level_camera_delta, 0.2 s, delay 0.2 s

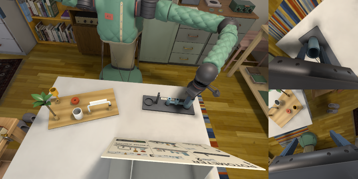R -487 311 630, 0 100 0, -99 0 14, 110. L 343 638 461, -1 100 0, -80 0 -60, 39. Camera 713, 4 77 63, 100 -6 0

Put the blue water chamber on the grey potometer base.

R500500500500500500500 L500502500500500500519
